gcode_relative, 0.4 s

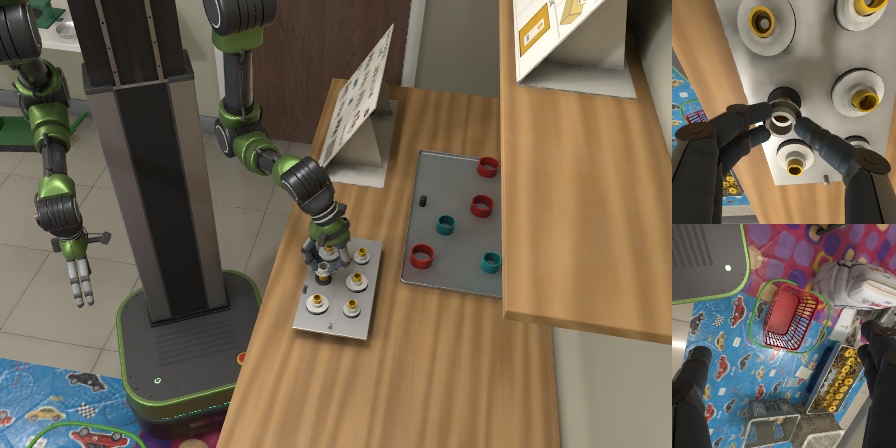R 173 -220 784, 34 0 -94, 94 0 34, 126, tips 0 -75 146, 12 74 147, -12 74 147. L 377 316 908, -1 -7 -100, 69 72 -6, 19, tips 0 17 145, 12 -19 146, -12 -19 147. Base. Camera 1271 18 2012, -66 23 -72, 31 95 3

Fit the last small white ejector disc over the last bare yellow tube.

T2 G91 G1 X-0.2 Y0.3 Z-14.2 A0.0 B0.0 C0.0 S4.5
